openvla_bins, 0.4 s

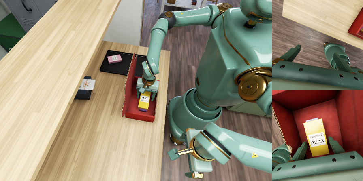R 52 38 804, -7 69 72, -98 -18 8, 72. L 178 229 501, -4 53 85, 3 -85 53, 110. Base. Camera 731, 4 -53 -85

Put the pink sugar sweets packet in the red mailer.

129 107 96 128 127 127 167 128 128 128 128 128 128 255 128 128 128
